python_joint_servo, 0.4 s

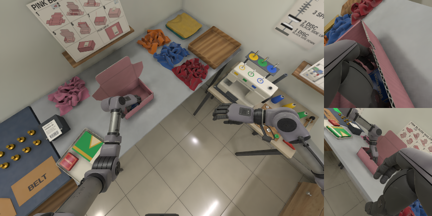R joints -10 63 124 102 -57 -53, 389 -282 1054, 10 29 -95, 29 90 31, 47, tips 15 16 125, 23 78 125, 5 78 125, -14 78 122, -35 78 109. L joints 18 1 71 32 -64 -55, 552 189 819, 3 -3 -100, -68 73 -4, 83, tips 15 4 124, 25 -94 125, 5 -94 125, -15 -94 121, -37 -92 108. Torso joints 567. Base. Head 0 69. Camera 216 0 1654, 36 0 -93, 0 -100 0
right.servo_j([-0.173, 1.093, 2.159, 1.786, -0.993, -0.921])
right.gripper.move(0.047)
right.move_thumb(0.015, 0.016, 0.125)
right.move_index(0.023, 0.078, 0.125)
right.move_middle(0.005, 0.078, 0.125)
right.move_ring(-0.014, 0.078, 0.122)
right.move_little(-0.035, 0.078, 0.109)
left.servo_j([0.323, 0.011, 1.245, 0.555, -1.125, -0.955])
left.gripper.move(0.083)
left.move_thumb(0.015, 0.004, 0.124)
left.move_index(0.025, -0.094, 0.125)
left.move_middle(0.005, -0.094, 0.125)
left.move_ring(-0.015, -0.094, 0.121)
left.move_little(-0.037, -0.092, 0.108)
torso.move(0.567)
base.move(0.000, 0.000, 0.000)
head.move(0.000, 1.200)

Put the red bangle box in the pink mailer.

right.servo_j([-0.174, 1.095, 2.159, 1.787, -0.992, -0.921])
right.move_index(0.024, 0.078, 0.125)
right.move_middle(0.005, 0.078, 0.126)
right.move_little(-0.034, 0.078, 0.109)
left.servo_j([0.294, 0.017, 1.506, 0.523, -1.322, -0.830])
left.gripper.move(0.080)
left.move_thumb(0.015, 0.001, 0.124)
left.move_middle(0.005, -0.095, 0.125)
left.move_little(-0.038, -0.094, 0.107)
head.move(-0.002, 1.200)
